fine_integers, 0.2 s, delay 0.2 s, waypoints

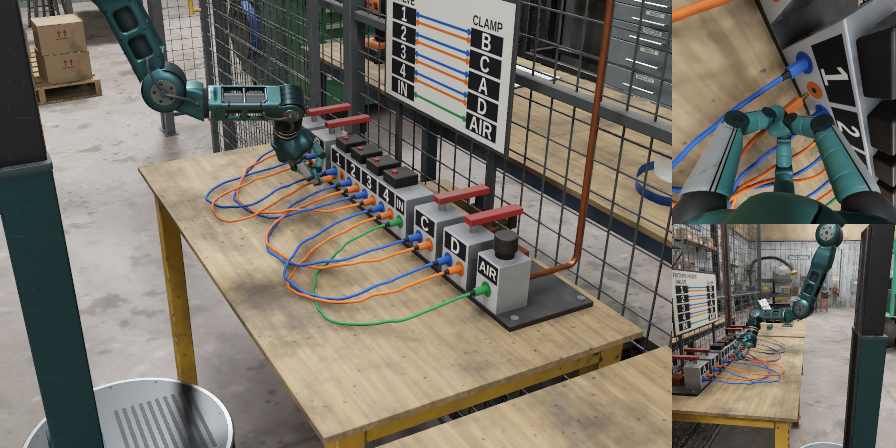R 526 -36 881, 54 4 -84, 48 -83 28, 4, tips 0 -9 152, -10 -6 134, -10 6 152. Base. Camera -164 -1637 1605, 37 82 -44, 91 -42 -2
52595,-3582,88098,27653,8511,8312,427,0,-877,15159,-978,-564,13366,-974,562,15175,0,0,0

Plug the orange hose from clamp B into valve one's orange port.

53045,-3704,88112,27770,8190,8165,0,0,629,14294,-927,-493,13349,717,-375,14048,5,1,0
